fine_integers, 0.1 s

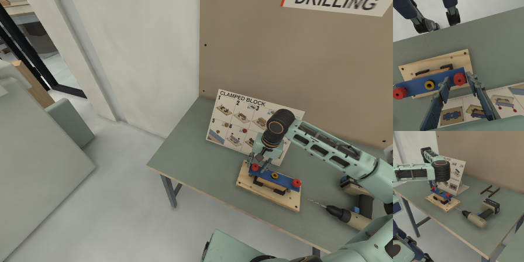R 439 87 115, 0 0 -100, -2 100 0, 46. Base. Head 26 49. Camera -9 169 771, 59 29 -75, 43 -90 0
43911,8722,11472,381,-31386,-38,4640,0,0,0,4493,8494

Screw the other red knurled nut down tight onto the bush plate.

43896,8713,11497,7716,-30501,-84,4643,14,-18,0,4490,8493
